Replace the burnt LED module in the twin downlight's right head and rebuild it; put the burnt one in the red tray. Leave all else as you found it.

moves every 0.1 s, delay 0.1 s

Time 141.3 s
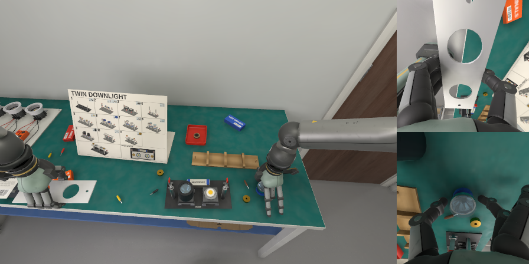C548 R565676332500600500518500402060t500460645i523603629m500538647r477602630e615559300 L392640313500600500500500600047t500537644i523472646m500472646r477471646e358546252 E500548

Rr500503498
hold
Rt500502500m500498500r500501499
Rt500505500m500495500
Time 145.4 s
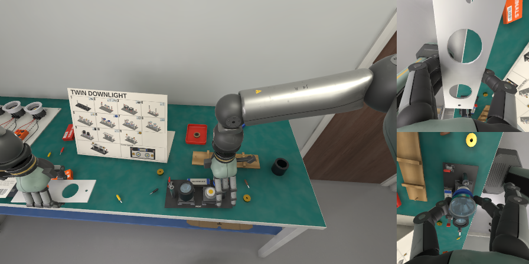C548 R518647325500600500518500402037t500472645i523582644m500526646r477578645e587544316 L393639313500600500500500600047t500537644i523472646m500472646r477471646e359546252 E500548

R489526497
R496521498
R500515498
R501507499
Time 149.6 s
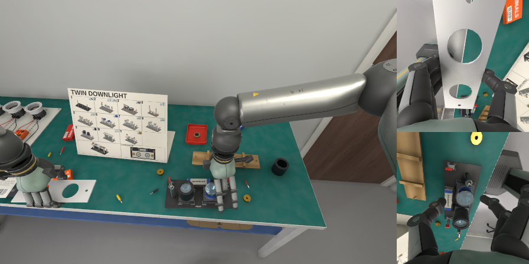C548 R521648327500600500523500403068t500457645i523602629m500542647r477602629e586547317 L393639313500600500500500600047t500537644i523472646m500472646r477471646e359546252 E500548

R551497519500490500500e534490485
R552499520500489500500
R552500519500489500500
R552498520501489499500
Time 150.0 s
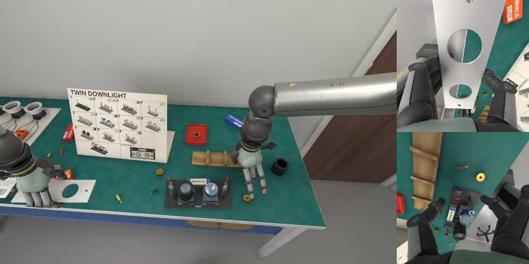C548 R542647336499600500538500407069t500456645i523602629m500542647r477602629e601543310 L392639313500600500500500600047t500537644i523472646m500472646r477471646e358546252 E500548

R553500520500489499500
R552500520500489500500
R552499520501489500500e516495487
R551501520501490500500
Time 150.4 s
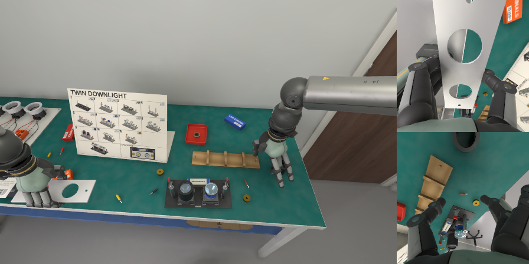C548 R562647344500600500551500414069t500456645i523602629m500542647r477602629e613542302 L392639313500600500500500600047t500537644i523472646m500472646r477471646e358546252 E500548

R550504519500491499500
R544511516500492499500
R533518512500494500500
R520521507501497500500
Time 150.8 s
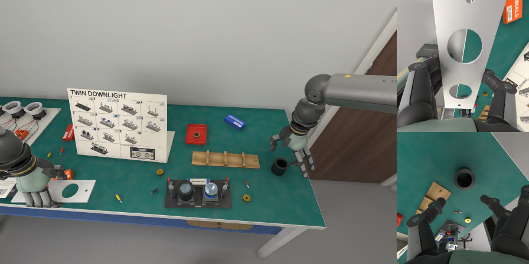C548 R584650354500600499563500422069t500456645i523602629m500542647r477602629e618542298 L392639313500600500500500600047t500537644i523472646m500472646r477471646e358546252 E500548

R508519502
R502513499
hold
hold
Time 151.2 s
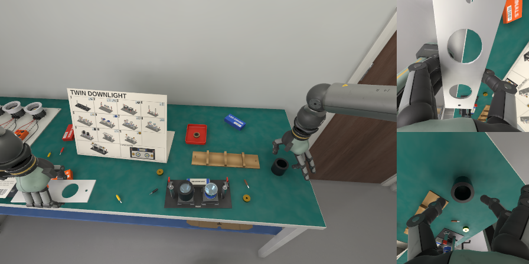C548 R587658355500600500564500423069t500456645i523602629m500542647r477602629e618546299 L392639313500600500500500600047t500537644i523472646m500472646r477471646e358546252 E500548

R500499499500500500500
hold
hold
R500506499
R500513499
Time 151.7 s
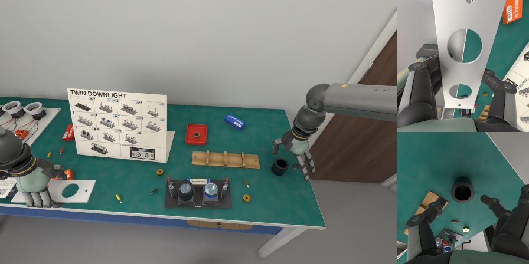C548 R587657355500600500564500423069t500456645i523602629m500542647r477602629e618546299 L392639313500600500500500600047t500537644i523472646m500472646r477471646e358546252 E500548

R500518499
R501518499
R501515499
R501510499
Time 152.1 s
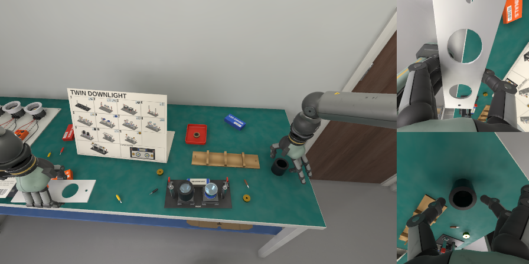C548 R587665355500600500564500423069t500456645i523602629m500542647r477602629e616550300 L392639313500600500500500600047t500537644i523472646m500472646r477471646e358546252 E500548

R500505498
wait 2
Rt500502500m500498500
Rt500505500m500495500
hold
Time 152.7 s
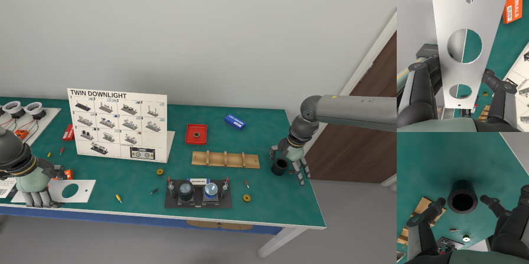C548 R587667355500600500564500423069t500456645i523602629m500542647r477602629e616552301 L392639313500600500500500600047t500537644i523472646m500472646r477471646e358546252 E500548

Rt500505500m500495500
Rt500505500m500495500
Rt500505500m500495500
Rt500505500m500495500
Rt500505500m500495500
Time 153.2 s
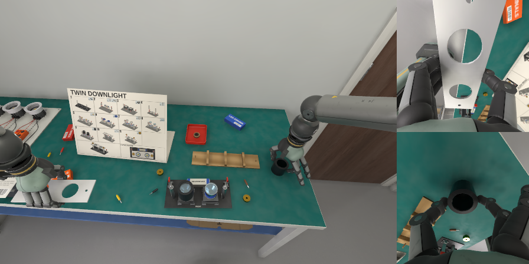C548 R587667355500600500564500423053t500463645i523602629m500534647r477602629e616552301 L392639313500600500500500600047t500537644i523472646m500472646r477471646e358546252 E500548

Rt500503499i500500501m500495499
Rt500506499i500498502m500489498r500496504
Rt500510498i500494505m500483496r500494505
Rt500511498i500494505m500483496r500494505
Rt500512498i500494505m500483496r500494505
Ri500494505r500494505
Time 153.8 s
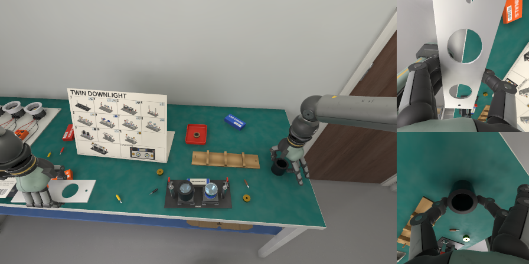C548 R587667355500600500564500423051t500464645i523598633m500533646r477597634e616552301 L392639313500600500500500600047t500537644i523472646m500472646r477471646e358546252 E500548

Rt500512498i500493505r500493505
Ri500493504
Ri500493504
Ri500493504r500496502
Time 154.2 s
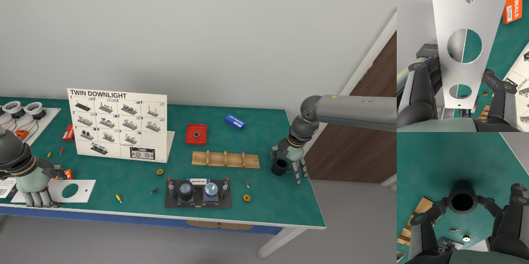C548 R587667355500600500564500423050t500464645i523589639m500533646r477589640e616552301 L392639313500600500500500600047t500537644i523472646m500472646r477471646e358546252 E500548

Ri500493504r500496503
Ri500493504r500495503
R501493499
R501486499i500497501r500500499
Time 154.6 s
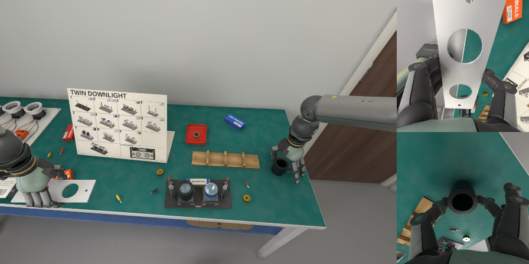C548 R587667355500600500564500423050t500464645i523581644m500533646r477585643e616552301 L392639313500600500500500600047t500537644i523472646m500472646r477471646e358546252 E500548

R500476499r500500499
R500468499i500498500r500498501e503480497
R499457499500499500500r500495502
R497450498
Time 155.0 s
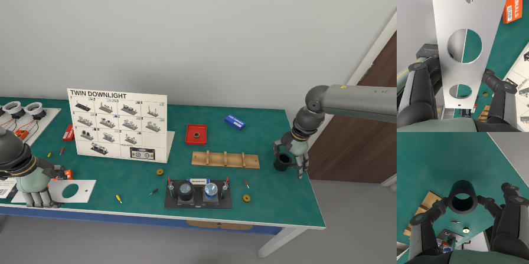C548 R587656355500600500564500423050t500464645i523578645m500533646r477583643e617547299 L392640313500600500500500600047t500537644i523472646m500472646r477471646e358547252 E500548

R490452494499497500500
R481456491500495500500r500498501
R469468486500494500500
R458479482500494500500
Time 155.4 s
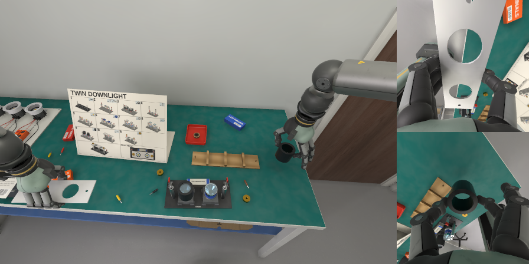C548 R581637353500600501568500427050t500464645i523577645m500533646r477578645e619537296 L392640313500600500500500600047t500537644i523472646m500472646r477471646e358546252 E500548

R452490480499494500500
R449497479499493500500e480494515
R449500478499492501500e476496517
R449499478500492501500e475497517
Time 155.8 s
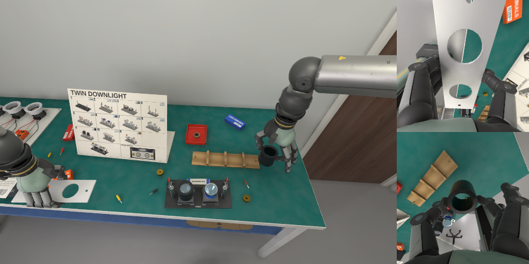C548 R561633344500600500576500434050t500464645i523577645m500533646r477578645e614533300 L392639313500600500500500600047t500537644i523472646m500472646r477471646e358546252 E500548

R450499478500493500500
R451500478500493500500
R450499478500493501500
R450499478500493501500
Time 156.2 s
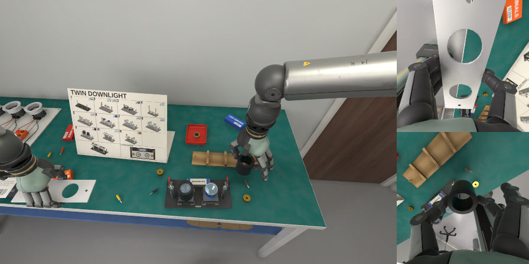C548 R539633335501600500582500443050t500464645i523577645m500533646r477578645e602532307 L392639313500600500500500600047t500537644i523472646m500472646r477471646e358546252 E500548

R452503478500493500500
R453509479500494500500e459503516
R462517483500495501500
R475522489500497501500
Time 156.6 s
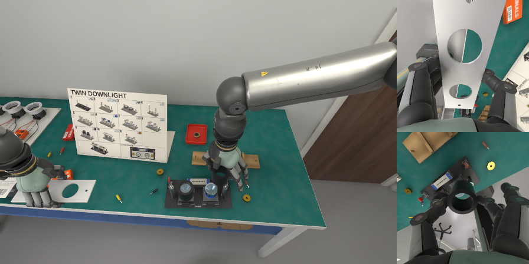C548 R518636326501600500587500451050t500464645i523577645m500533646r477578645e586532315 L393639313500600500500500600047t500537644i523472646m500472646r477471646e359546252 E500548

R488522493
R498518497
R501510499
hold
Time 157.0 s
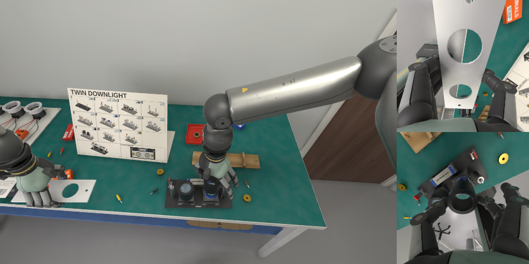C548 R513644324500600500588500453050t500464645i523577645m500533646r477578645e579538317 L393639313500600500500500600047t500537644i523472646m500472646r477471646e359546252 E500548

R501498499500499500500
R501498499
hold
hold
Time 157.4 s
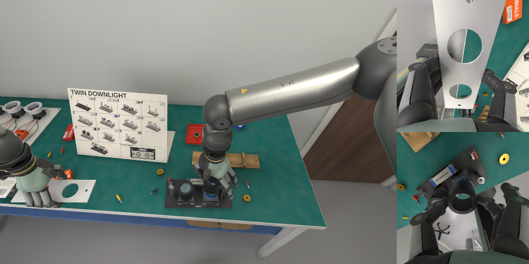C548 R513645324500600500589500454050t500464645i523577645m500533646r477578645e579539318 L393639313500600500500500600047t500537644i523472646m500472646r477471646e359546252 E500548

hold
R501502499
R502504498
R502505498
R502504499
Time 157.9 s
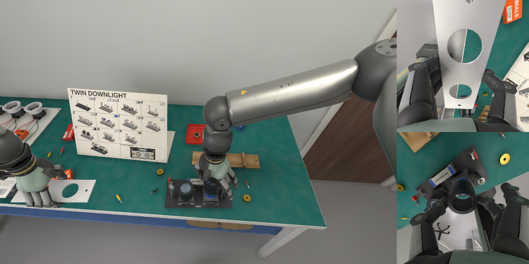C548 R513646324500600500589500454050t500464645i523577645m500533646r477578645e578539318 L393639313500600500500500600047t500537644i523472646m500472646r477471646e359546252 E500548

R501504499
R501505499
R501505499
R501505499
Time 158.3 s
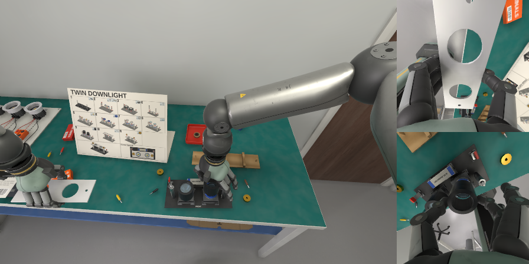C548 R513648324500600500589500454050t500464645i523577645m500533646r477578645e578541318 L393639313500600500500500600047t500537644i523472646m500472646r477471646e358546252 E500548

R501505499
R501504499
R501504499
R501505499
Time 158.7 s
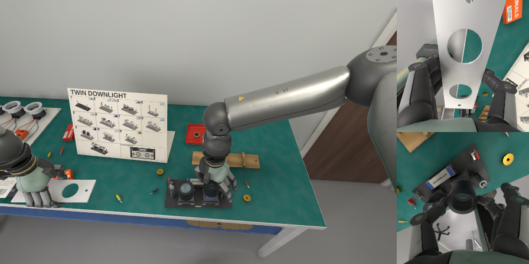C548 R513650324500600500589500454050t500464645i523577645m500533646r477578645e578543318 L393639313500600500500500600047t500537644i523472646m500472646r477471646e358546252 E500548

R501505499
R501504499
R501504498
R501505498
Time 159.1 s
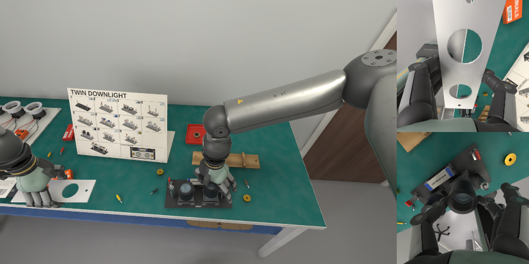C548 R513653324500600500589500454050t500464645i523577645m500533646r477578645e577544318 L393639313500600500500500600047t500537644i523472646m500472646r477471646e358546252 E500548

R501505499
R502504499
R502504499
R501505499
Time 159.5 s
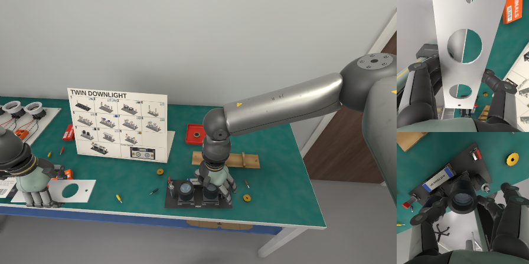C548 R513655324500600500589500454050t500464645i523577645m500533646r477578645e577546318 L393639313500600500500500600047t500537644i523472646m500472646r477471646e359546252 E500548

R501505499
R501504499
R501502499
hold
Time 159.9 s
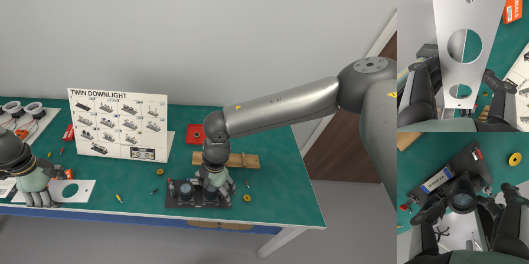C548 R513657324500600500589500454050t500465645i523577645m500533646r477578645e577547319 L393639313500600500500500600047t500537644i523472646m500472646r477471646e359546252 E500548

R501499499
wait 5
R501499499500522500500
R501499499500543500500
R501499499500550500500
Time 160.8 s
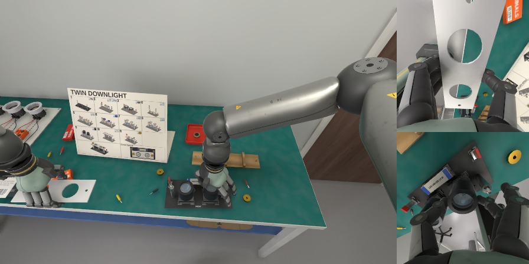C548 R513657324500600500582500443050t500464645i523577645m500533646r477578645e577548319 L393639313500600500500500600047t500537644i523472646m500472646r477471646e359546252 E500548

R501499499500551500500
R501500499500552500500e503512499
R501499499500552500500
R502499499500552500500
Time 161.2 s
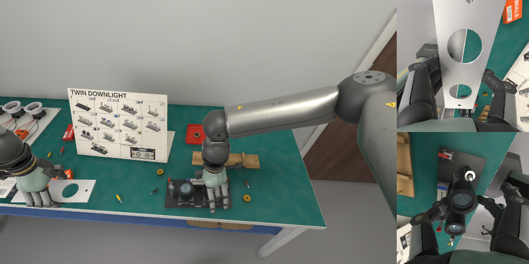C548 R513657324500600500530500405050t500464645i523577645m500533646r477578645e579554318 L393639313500600500500500600047t500537644i523472646m500472646r477471646e358546252 E500548

R501500499500551500500e500502500
R501499499500552500500e497497501
R501500499500548500500t500509499m500487498
R501500499500530500500t500503500m500496500
